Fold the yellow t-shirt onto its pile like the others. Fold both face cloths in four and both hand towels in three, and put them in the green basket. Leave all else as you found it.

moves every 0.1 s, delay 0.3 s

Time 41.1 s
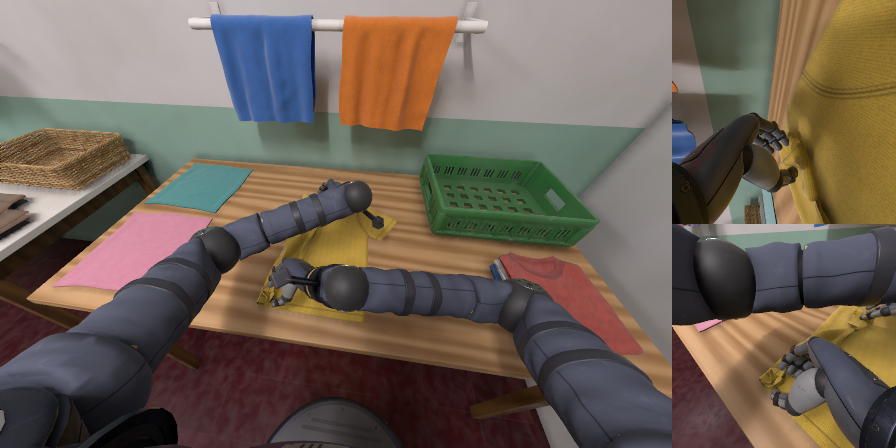C545 R465616312441579484471498596034t514522624i521571625m504572625r488572622l472574609e580594296 L489615385437575520473503404037t515480624i521427626m504427625r487426622l472424609e440585317 E508545

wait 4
R502496500500501499500l500501500 L501496500499499499500
R503492500501502497500t501499500i500501500m500501500r500501500 L502491500499499497500m500499500r500499500
R504488499501502496500 L503486499499500495500
R505485498501503495500i500501500r500501500l500501500 L503482499498500494500t500501500i500499500l500499500
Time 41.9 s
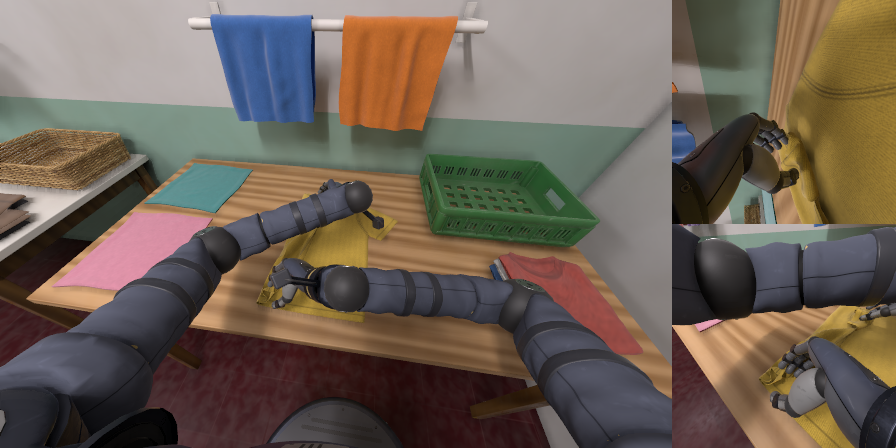C545 R465616312441579484471498596036t514521624i521572625m504573625r488573622l472574609e580593296 L489615385437575520473503404039t515481624i521426626m504426625r487426622l472423609e441585317 E508545

R506483499502503494500i500501500 L504480500498500493500
R506483499501503494500e495484510 L504481500498500493500
R505487499501502495500e496484509 L503486500498500494500
R503492499501501497500 L502491500499500496500
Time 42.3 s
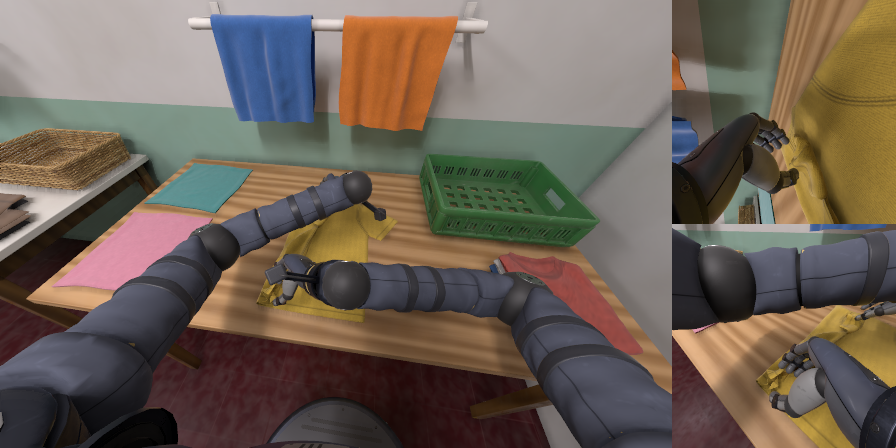C545 R467610312446583488475498597038t515520624i521573625m504574625r488574622l472576609e578589299 L491609384443580518474502404040t515481624i521425626m504425625r487425622l472423609e440582318 E508545

hold
hold
hold
R510497501500502498500t500499500r500501500l501501500 L490496498499501498500
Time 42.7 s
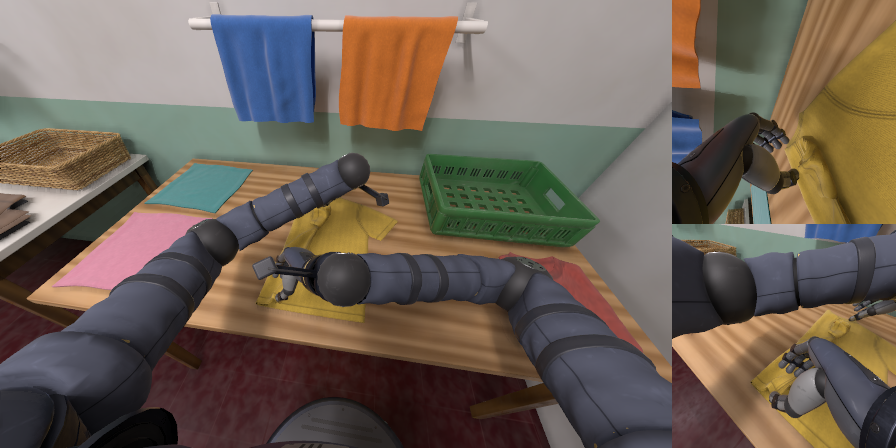C545 R469605312450586491478498597038t515520624i521574625m504574625r488574622l472576609e577585302 L492603384449585516474503404041t515481624i521425626m504425625r487425622l472422609e440581319 E508545

R521494501500504495500m500501500 L479492495499501496500
R532491503501505493500l500501500 L468488492498502493500e463500495
R539490505501506492500 L461486490497504491500
R542490507501507491500 L459484489496504490500
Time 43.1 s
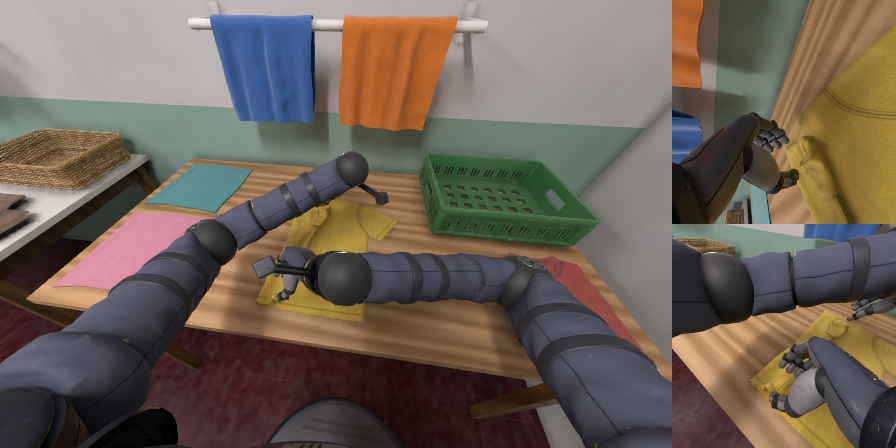C545 R472605312452587492480498598039t515520624i521574625m504574625r488574622l473576609e579583301 L489602384451586516473503404041t515481624i521425626m504425625r487425622l472422609e434582318 E508545

R541492509501508490500t500499500i500501500e522480497 L461486488496503490500
R538493512501508490500 L464488487497503490500
R535494514501507490500 L466490486497503491500
R532496515501507490500 L469493486496504491500
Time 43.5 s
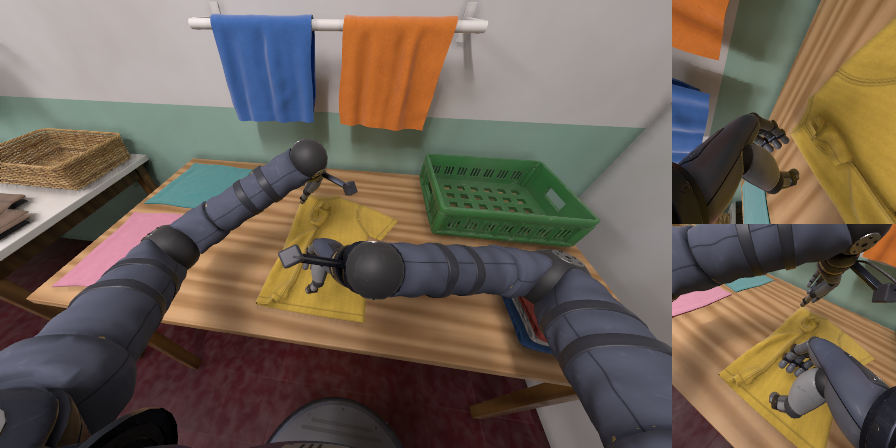C545 R490601315463593498490498599040t515520624i521574625m504575625r488575622l472577609e590576300 L473596379464592514468503405041t515481624i521425626m504425625r487425622l472422609e415582312 E508545

R530498516501508491500m500501500r500501500l500501500 L473496485496504491500
R528499518500507493500 L476498484497503493500
R527500521499505495500 L478499483497503495500
R526501524499505496500e513492493 L479500482497503496500
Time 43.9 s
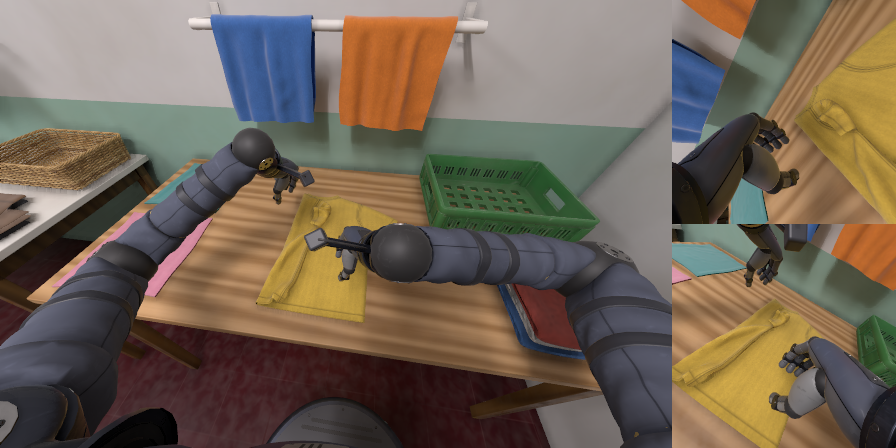C545 R506599322477597503501497600041t515519624i521575625m504575625r488575622l472577609e596570299 L459593372479597512464503407041t515481624i521425626m504425625r487425622l472422609e400583303 E508545

R525501527499505496500t500499500i500501500e512491494 L480501481498503497500
R524502530500505495500 L480501480498504497500
R523503532500505495500 L481500479498504496500
R522504535500505496500 L482500478498503496500
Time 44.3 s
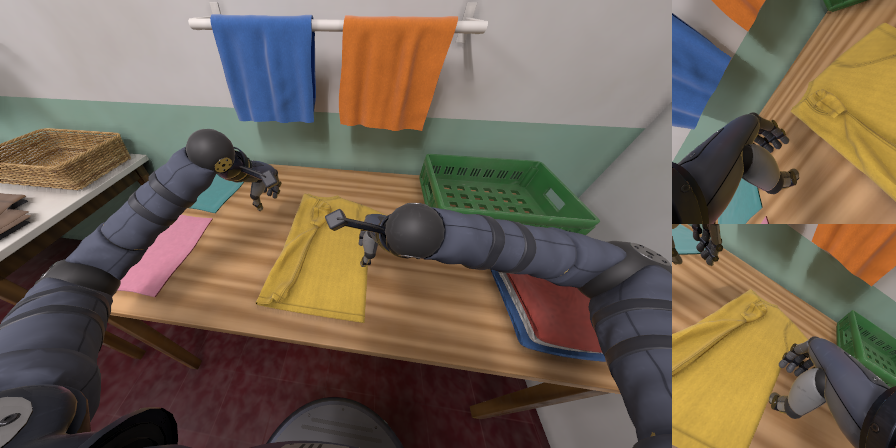C545 R518599332485599504510498600041t515519624i521575625m504576625r488576622l472578609e602567296 L450592364487599509459503409041t515481624i521425626m504425625r487425622l472422609e388583293 E508545

R521505537500506496500r500501500l500501500 L484501478497503496500t500499500i500501500l500501500
R519506539500506496500 L486501477497503496500
R517507542500505496500e491495507 L487501476498503497500e476481469
R515508544500505496500e488495509 L489502475498504497500
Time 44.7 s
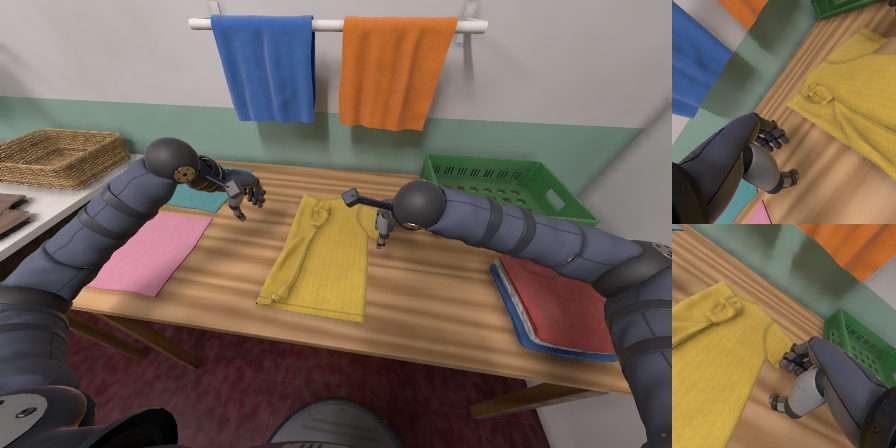C545 R528601347492600504517498599042t515518624i521576625m504576625r488576622l472578609e604566295 L442593354493599507455503411041t515481624i521425626m504425625r487425622l472422609e378579281 E508545

R513508544500505496500e483498511 L491502475498504496500
R509508535500504497500e484499510 L494501480498502497500
R505505523500503498500 L497501487498501498500
R502502512 L500500494499501499500
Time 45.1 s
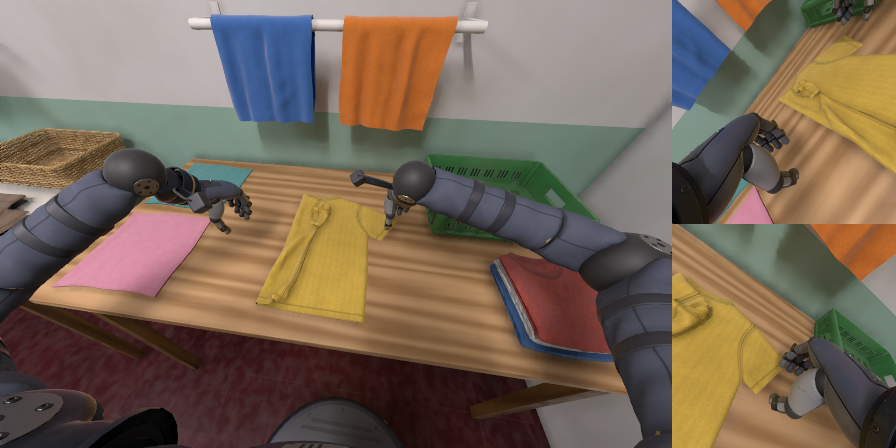C545 R535604366498600503525497597042t515518624i521576625m504576625r488577622l472579609e598564299 L437594343499600505450503414040t515481624i521426626m504425625r487425622l472423609e369569267 E508545

L500500498
hold
hold
L507500498500501500500m500501500r500501500
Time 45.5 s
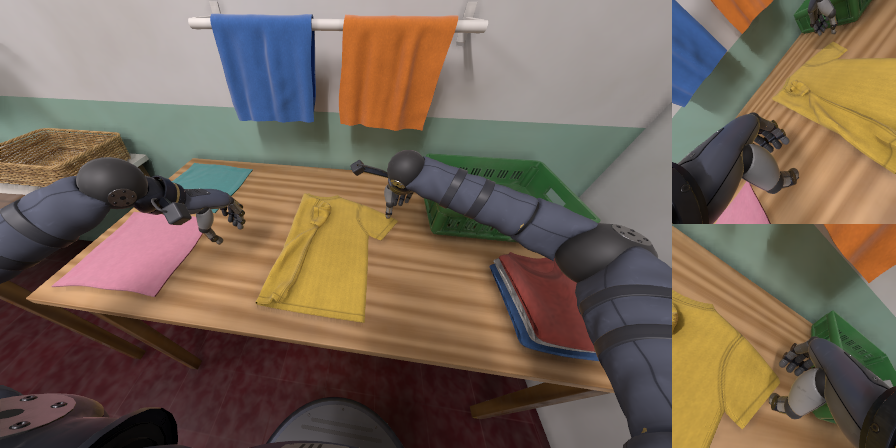C545 R537606375501600502528497596042t515518624i521576625m504576625r488577622l472579609e595564301 L437593338501600503448503415040t515481624i521426626m504425625r487425622l472423609e366564262 E508545

L516501495
R501501500500501500500 L525503491500502500500
R501501500500502500500 L531504489500503500500
L533505488500503500500
